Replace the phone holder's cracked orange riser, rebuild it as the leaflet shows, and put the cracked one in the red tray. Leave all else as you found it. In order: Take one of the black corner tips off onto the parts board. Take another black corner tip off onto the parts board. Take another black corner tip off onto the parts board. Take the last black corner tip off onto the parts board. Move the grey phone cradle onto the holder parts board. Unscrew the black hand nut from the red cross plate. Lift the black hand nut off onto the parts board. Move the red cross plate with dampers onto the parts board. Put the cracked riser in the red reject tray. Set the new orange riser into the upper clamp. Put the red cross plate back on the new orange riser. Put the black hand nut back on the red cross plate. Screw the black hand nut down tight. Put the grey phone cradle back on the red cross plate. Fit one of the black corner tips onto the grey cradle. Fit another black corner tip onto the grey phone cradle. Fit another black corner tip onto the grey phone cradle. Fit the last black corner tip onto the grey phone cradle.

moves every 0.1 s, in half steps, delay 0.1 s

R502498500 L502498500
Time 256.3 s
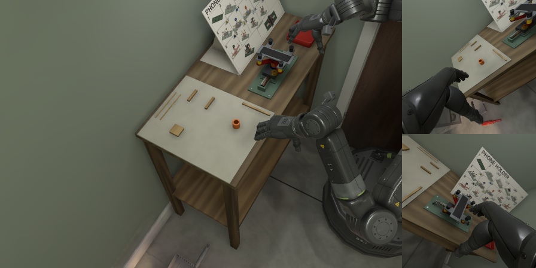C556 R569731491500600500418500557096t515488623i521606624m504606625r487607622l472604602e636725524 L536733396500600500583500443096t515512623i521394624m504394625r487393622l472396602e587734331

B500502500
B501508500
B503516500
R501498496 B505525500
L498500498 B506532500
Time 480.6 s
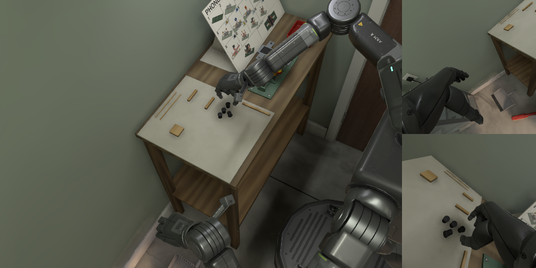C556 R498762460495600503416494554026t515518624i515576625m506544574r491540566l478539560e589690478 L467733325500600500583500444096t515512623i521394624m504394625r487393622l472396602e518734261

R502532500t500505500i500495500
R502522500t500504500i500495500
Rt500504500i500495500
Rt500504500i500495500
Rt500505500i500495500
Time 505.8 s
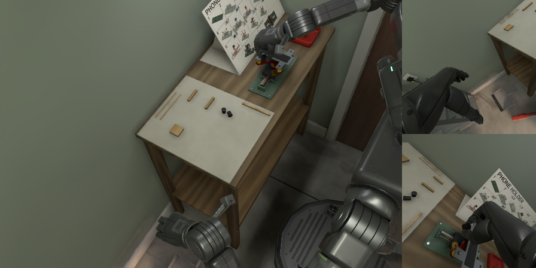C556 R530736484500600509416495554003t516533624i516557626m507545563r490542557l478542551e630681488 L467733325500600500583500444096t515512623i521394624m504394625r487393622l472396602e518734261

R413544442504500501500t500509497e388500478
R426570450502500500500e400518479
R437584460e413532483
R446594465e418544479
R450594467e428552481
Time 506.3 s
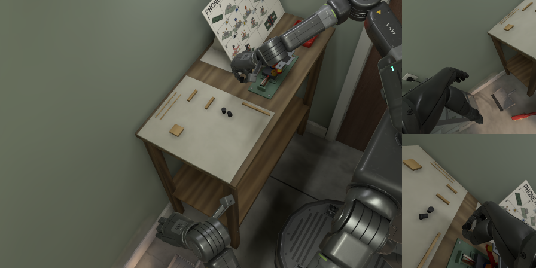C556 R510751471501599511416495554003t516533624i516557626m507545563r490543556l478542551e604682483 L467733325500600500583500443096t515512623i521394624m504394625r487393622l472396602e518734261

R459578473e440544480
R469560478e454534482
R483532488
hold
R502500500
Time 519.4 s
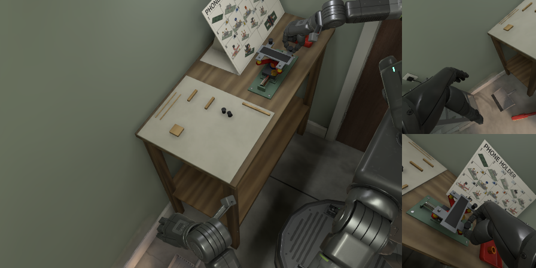C556 R559744502494600503416493554001t516535624i516557625m507545563r489543556l478542551e661697486 L467733325500600500583500444096t515512623i521394624m504394625r487393622l472396602e518735261

R501516504
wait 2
R503518504t504531486i506472486
R505520507
Ri506471485
hold
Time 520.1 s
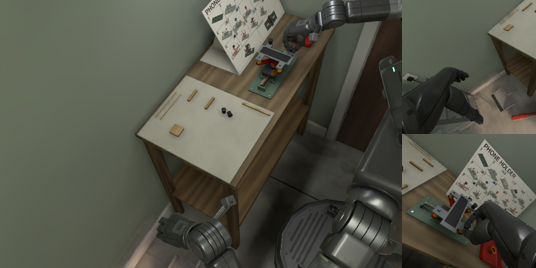C556 R559745502494600503416493554001t516535623i516557625m507545563r489543556l478542551e662697486 L467733325500600500583500444096t515512623i521394624m504394625r487393622l472396602e518735261

hold
R503512504t504529486i506472486
R504508502t503527488i505475488
R502502502t502525489i504476489
R502498500t502523491i505477490
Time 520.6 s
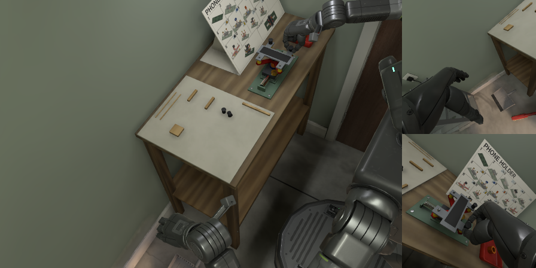C556 R559745502494600503416493554001t517535623i516557625m507545563r489543556l478542551e662697486 L467733325500600500583500444096t515512623i521394624m504394625r487393622l472396602e518735261

Ri504477490
Rt501522491i504478490
Rt501521492
hold
Rt501520492i504478491
Ri504479491
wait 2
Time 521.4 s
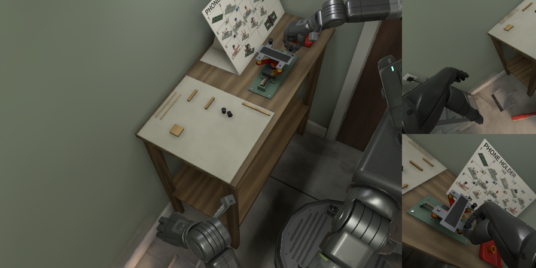C556 R559744502495600503416494554001t517535623i516558625m507545563r489543556l478542551e662697486 L467733325500600500583500444096t515512623i521394624m504394625r487393622l472396602e518734261

R500498500t500517494i503481492
Rt500515495i503483494
R500498502t500514495i503484494
Rt500513496i503485495
Rt499512496i502486495
hold
Ri502487495
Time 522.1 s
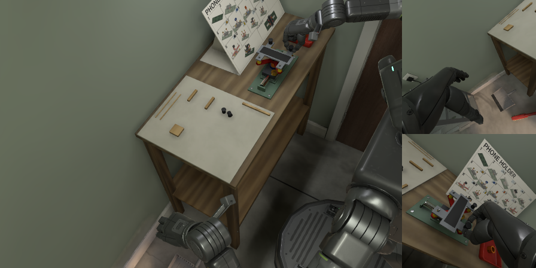C556 R559744502495600503416494554002t516535624i516558625m507545563r489543556l478542551e661697486 L467733325500600500583500444096t515512623i521394624m504394625r487393622l472396602e518735261

Rt500512496
hold
hold
hold
R500498500t500510497i501488496
R500496500t500509497i501489496
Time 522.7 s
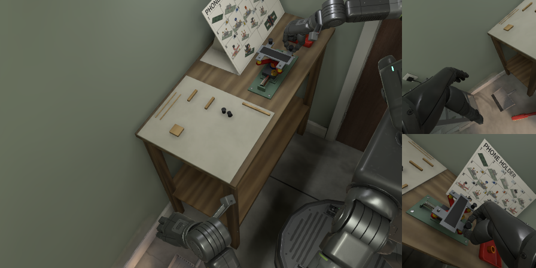C556 R559744502495600503416494554002t516535624i516558625m507545563r489543556l478542551e661697486 L467733325500600500583500444096t515512623i521394624m504394625r487393622l472396602e518735261

Ri502490497
Rt500508498i502491497
hold
hold
hold
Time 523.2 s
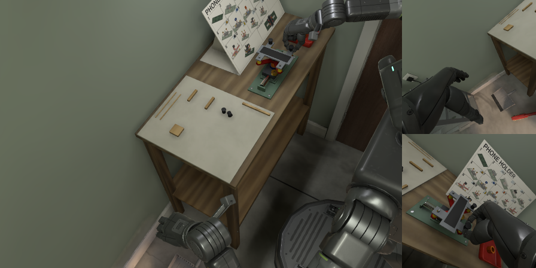C556 R559743502495600503416494554002t515534624i517558625m507545563r489543556l478542551e661697486 L467733325500600500583500444096t515512623i521394624m504394625r487393622l472396602e518734261

Ri500492497
hold
R502502500t500508498
hold
hold
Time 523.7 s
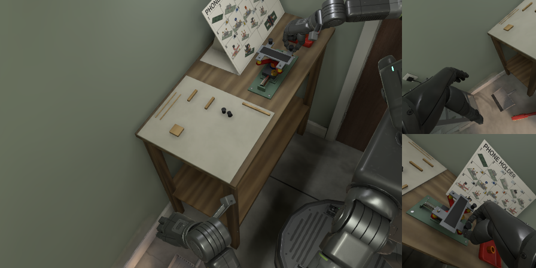C556 R559744502494600503416494554003t515534624i516558625m507545563r489543556l478542551e661697486 L467733325500600500583500444096t515512623i521394624m504394625r487393622l472396602e518735261

hold
R502490500t501510497i502490497
R500478500
R494462497
R481454492
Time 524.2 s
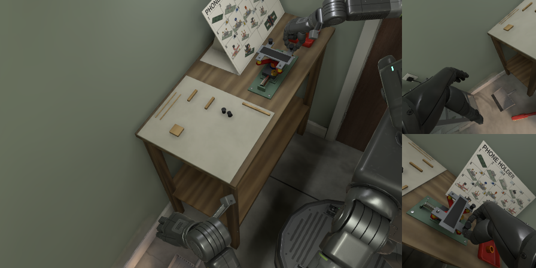C556 R559741502495600503416494554002t515534624i516558625m507545563r489543556l478542551e662697486 L467733325500600500583500444096t515512623i521394624m504394625r487393622l472396602e518735261

R448466477498500502500i501489496e450466512
R418484463e419454516
R399498453496500501500e401452516
R395500450e396460511
R393498450498500504500e393464504
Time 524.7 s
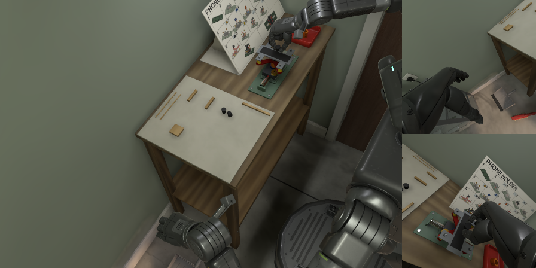C556 R543736494494600501416494554002t515534624i516558625m507545563r489543556l478542551e648689488 L467733325500600500583500444096t515512623i521394624m504394625r487393622l472396602e518735261

R395498452498500504500e393472499
R395498450496500503500e394478493
R397500451e395484487
R395500450498500504500e392484478
R397502453498500504500
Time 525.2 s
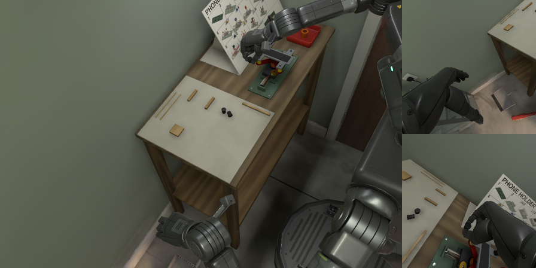C556 R517736482492600498416495554002t515534624i516558625m507545563r489543556l478542551e621682488 L467733325500600500583500444096t515512623i521394624m504394625r487393622l472396602e518735261

R401516455498500504500
R405532456498500504500
R418558459
R430576467e421536470
R441588472e431544471
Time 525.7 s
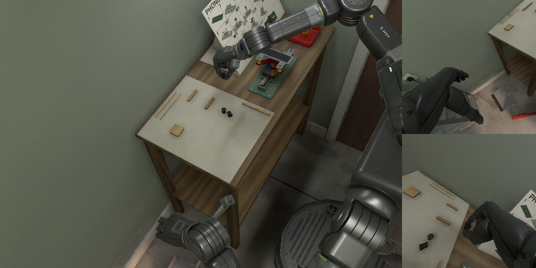C556 R493744472491600496416495554002t515534624i516558625m507545563r489543556l478542551e597684481 L466733325500600500583500444096t515512623i521394624m504394625r487393622l472396602e518735261

R447590475e435548470
R456582478e447550473
R468562486e459538477
R483532492
R496510498
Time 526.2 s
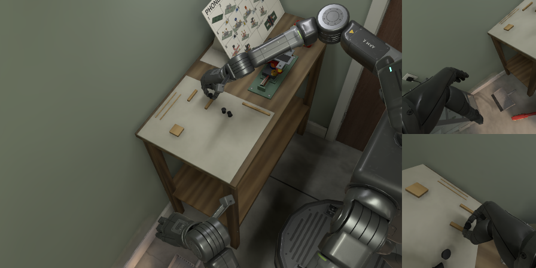C556 R482763466491600496416494554002t515534624i516558625m507545563r489543556l478542551e582694474 L466733325500600500583500444096t515512623i521394624m504394625r487393622l472396602e518735261

hold
hold
hold
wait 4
R504494501
hold
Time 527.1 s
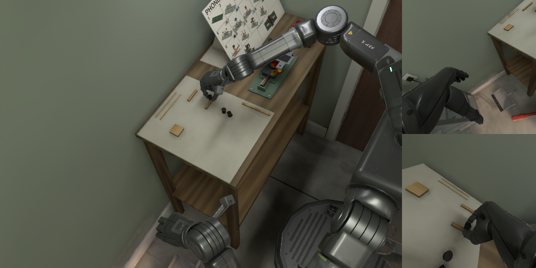C556 R481764466490599497416494554002t515534624i516558625m507545563r489543556l478542551e581695473 L467733325500600500583500444096t515512623i521394624m504394625r487393622l472396602e518735261

hold
hold
R502504502489500507500
R501510504478500511500
R503516508472500517500
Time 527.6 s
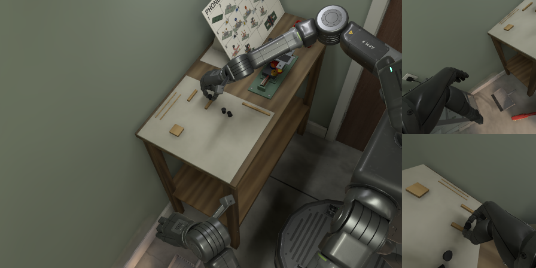C556 R481764466489599495416494554002t515534624i516558625m507545563r489543556l478542551e582696474 L466733325500600500583500444096t515512623i521394624m504394625r487393622l472396602e518735261

R501514506474500517500
R501508504483500510500
hold
hold
R502498500500500502500
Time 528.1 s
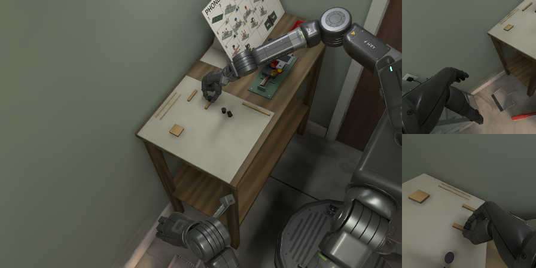C556 R481767467480596478417495555002t515534624i516558625m507545563r489543556l478542551e586701478 L467733325500600500583500443096t515512623i521394624m504394625r487393622l472396602e518735261

hold
hold
hold
hold
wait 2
R504500499
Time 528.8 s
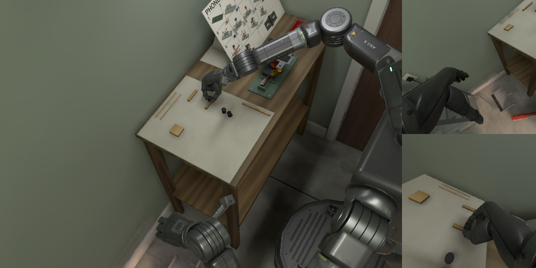C556 R481767467479595478417495555002t515534624i516558625m507545563r489543556l478542551e587702478 L467733325500600500583500444096t515512623i521394624m504394625r487393622l472396602e518735261

R504502497
R506504497
R504506499t500511497
R504506499
hold
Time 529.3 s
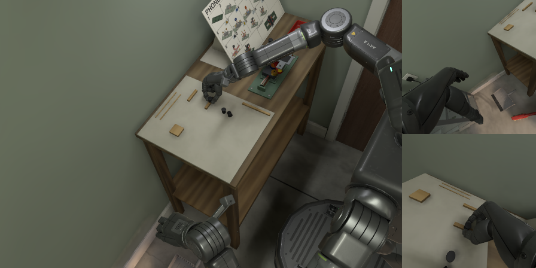C556 R481768466479595478417495556002t515534624i516558625m507545563r489543556l478542551e587702478 L467733325500600500583500444096t515512623i521394624m504394625r487393622l472396602e518735261

R502498500
hold
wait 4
R502498500t501505498i501495498
R502498500500498500500t500501500i500499500
Rt500499500i500501500
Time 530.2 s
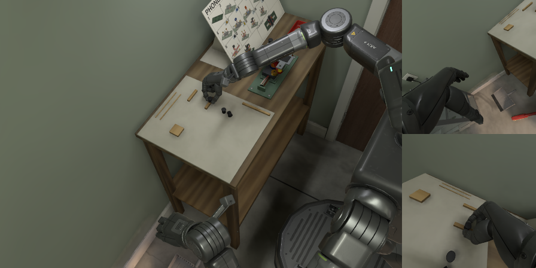C556 R481768466480595478417495555003t515534624i516558625m507545563r489543556l478542551e587702478 L467733325500600500583500444096t515512623i521394624m504394625r487393622l472396602e518735261

R502496500500500500500t500498500i500501500
R502482498506502497500t500498500i500502500
R502468498513502492500t500497500i500503500
R501462496524500485500t500492500i499509500m500498503r500499502l501498502
R501470494531500482500t500488500i499513500m500497504r500498506l501497503
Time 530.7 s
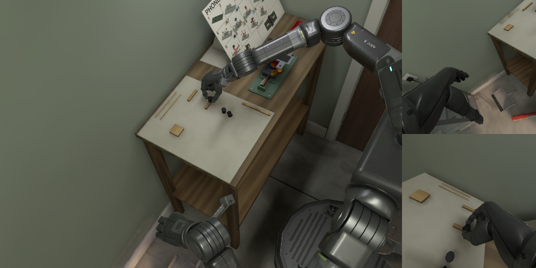C556 R481764466483597483417495555008t515530624i516562625m507545563r489543556l478542551e586700477 L467733325500600500583500444096t515512623i521394624m504394625r487393622l472396602e518735261

R501476494531500482500t500490500i499511500m500499507r500499505l500499505
R502482498526500485500m500500506l500500503
R502488500515500492500m499501506r500500502l500500502
Rr500500502l501500502
Rr500500502
